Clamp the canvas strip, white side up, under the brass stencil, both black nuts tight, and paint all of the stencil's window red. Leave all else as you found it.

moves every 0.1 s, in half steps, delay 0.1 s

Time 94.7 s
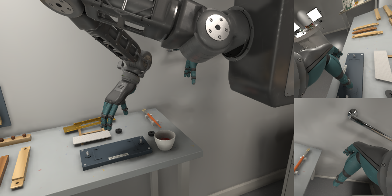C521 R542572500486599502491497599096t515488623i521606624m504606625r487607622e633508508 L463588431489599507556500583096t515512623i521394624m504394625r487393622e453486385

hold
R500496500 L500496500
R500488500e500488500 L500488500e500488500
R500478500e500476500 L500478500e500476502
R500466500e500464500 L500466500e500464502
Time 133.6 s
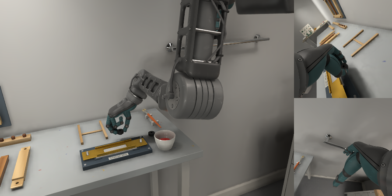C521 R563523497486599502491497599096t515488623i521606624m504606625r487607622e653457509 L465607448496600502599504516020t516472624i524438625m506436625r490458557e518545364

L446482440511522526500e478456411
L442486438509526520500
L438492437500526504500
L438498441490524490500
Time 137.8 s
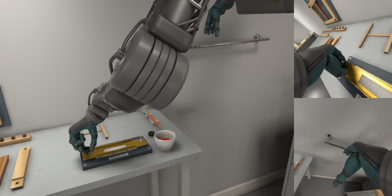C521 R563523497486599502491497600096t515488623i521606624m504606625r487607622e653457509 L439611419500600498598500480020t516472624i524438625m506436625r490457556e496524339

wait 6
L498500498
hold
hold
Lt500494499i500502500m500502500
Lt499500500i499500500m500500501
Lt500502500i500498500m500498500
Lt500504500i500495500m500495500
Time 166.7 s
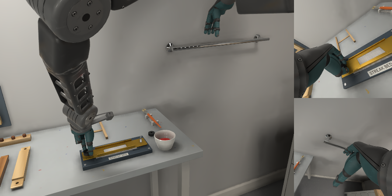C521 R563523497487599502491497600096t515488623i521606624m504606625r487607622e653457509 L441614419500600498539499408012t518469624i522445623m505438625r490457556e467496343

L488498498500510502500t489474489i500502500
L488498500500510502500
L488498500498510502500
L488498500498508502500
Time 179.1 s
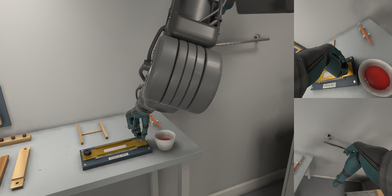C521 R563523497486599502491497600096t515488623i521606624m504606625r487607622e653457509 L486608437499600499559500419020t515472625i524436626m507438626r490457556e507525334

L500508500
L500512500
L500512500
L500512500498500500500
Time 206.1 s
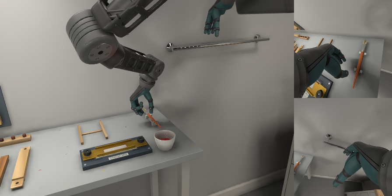C521 R563523497487599502491497600096t515488623i521606624m504606625r487607622e652457509 L491603477527596500591475466032t515477624i524429626m507430626r490460566e463515392

L504512538492446494500
L506512538494446496500
L505510536494450496500
L505512532494456496500
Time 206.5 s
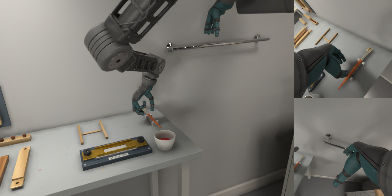C521 R563523497486599502491497600096t515488623i521606624m504606625r487607622e652457509 L491605486529595506595471504032t515477624i524429626m507430626r490460566e471522402

L503508528494462496500
L503508524496468498500
L501506518498474498500
L502504512498482498500
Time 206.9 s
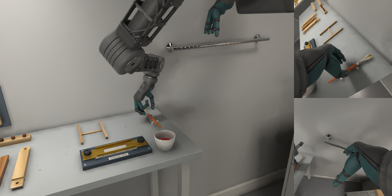C521 R563523497486599502491497600096t515488623i521606624m504606625r487607622e652457509 L492607492529595511590469531032t515477624i524429626m507430626r490460566e478526410

L502502506498490500500
hold
hold
L498500500500500500500
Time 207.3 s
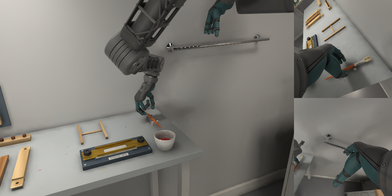C521 R563523497486599502491497599096t515488623i521606624m504606625r487607622e653457509 L493608494528595513586469540032t515477624i524429626m507430626r490460566e481527413

Lt500497500i500504500m500504500
L498510502500500498500t500495500i500506500m500506500
L498524502
L500534502500500498500t500499500i500501500m500502500e508502508
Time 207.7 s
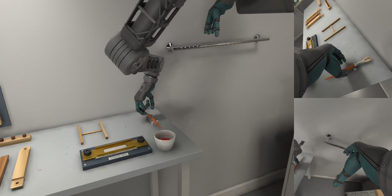C521 R563523497486599502491497600096t515488623i521606624m504606625r487607622e653457509 L492609494529595513586468540026t515474624i524433626m507433626r490460566e481527413

L504534504t500493498i499504499m499504498r500500499
L504528504t500499500i500501500m500501500r500501500
L506522502t500495499i500504499m500503499r500500499
L504514500t500502501i500499500m500498501r500500501
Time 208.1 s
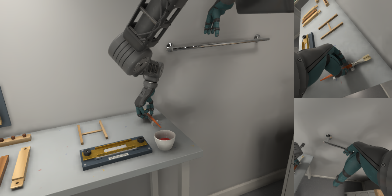C521 R563523497486599502491497600096t515488623i521606624m504606625r487607622e653457509 L493615495530595513586468540017t515469623i523437625m506437625r490460565e483528415

hold
hold
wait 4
L502500500
hold
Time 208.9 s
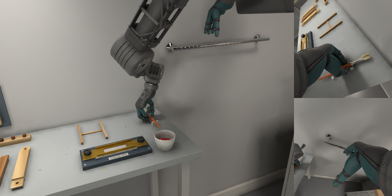C521 R563523497486599502491497600096t515488623i521606624m504606625r487607622e653457509 L493617495530595513586468540020t515471624i523436625m506436626r490460566e484529416

hold
hold
Lt500495500i500504500m500506500
hold
Lt500495500i500504500m500506499
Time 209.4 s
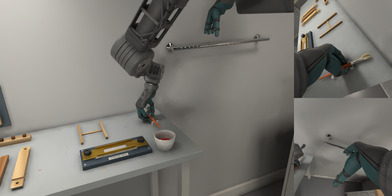C521 R563523497486599502491497600096t515488623i521606624m504606625r487607622e653457509 L494617495530595513586468540018t515470624i523436625m506437626r490460566e484529416

Lt500501500i500504500m500506500
Lt500501500i500504500m500505500
Li500504500m500500499
Li500505500m500498499
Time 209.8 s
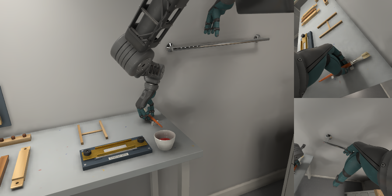C521 R563523497486599502491497600096t515488623i521606624m504606625r487607622e653457509 L494617495530595513586468540011t515470625i524443625m506444626r490460566e484529416

hold
Li500505500
Lt500494499i500501500m500501500r500500499
Lr500500498
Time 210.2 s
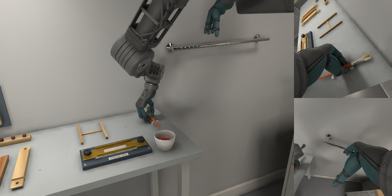C521 R563523497486599502491497600096t515488623i521606624m504606625r487607622e653457509 L494617495530595513586468540011t515470625i524446626m506442625r490460566e484529416

Lt501493499i499501499m500502500r500500497
Lt501495499
Li499503499m500502499
hold
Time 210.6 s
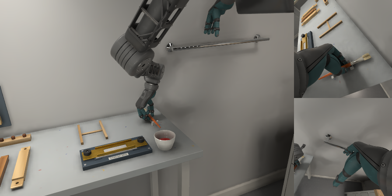C521 R563523497486599502491497600096t515488623i521606624m504606625r487607622e653457509 L494617495530595513586468540009t515468625i524445626m506442626r490460564e484529416

Lt500497499i500502499m500501499
Lt500499500i500500499m500500501
Lt500502500i500498500m500498500
Lt500504500i500496500m500496500
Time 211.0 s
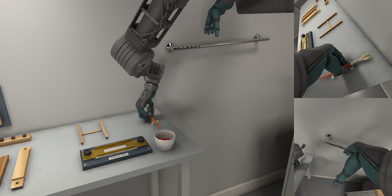C521 R563523497486599502491497600096t515488623i521606624m504606625r487607622e653457509 L494617495530595513586468540010t515469625i524445625m506442626r490460563e484529416

Lt500504500i500496501m500495500
Lt500502500i500493500r500500501
Lt500498500i500495500r500500502
Li500497500
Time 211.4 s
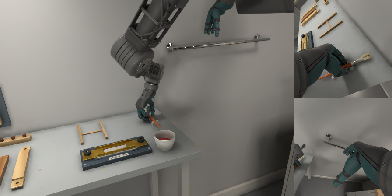C521 R563523497486599502491497600096t515488623i521606624m504606625r487607622e653457509 L494617495530595513586468540019t515472625i524439626m506437626r490460564e484529416

hold
L500498498i500501500r500500501
L498496498t500499500
hold
hold
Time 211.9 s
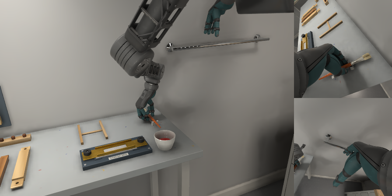C521 R563523497486599502491497600096t515488623i521606624m504606625r487607622e653457509 L493616494530595513586468540017t515470625i524438626m506437626r490460566e484529415

Lt500499499
hold
Lt500493500i500506500m500506500
Lt500495500
Lt500501500i500507500m500506500
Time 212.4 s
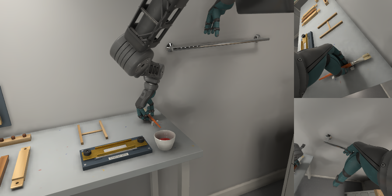C521 R563523497486599502491497600096t515488623i521606624m504606625r487607622e653457509 L493616494530595513586468540015t515469625i524439626m506438626r490460566e484529415

Lt500502499i500507499m500504499
Lt501495499i500503499m500502499
Lt501492499r500500499
Li499499499m500501499r500500498
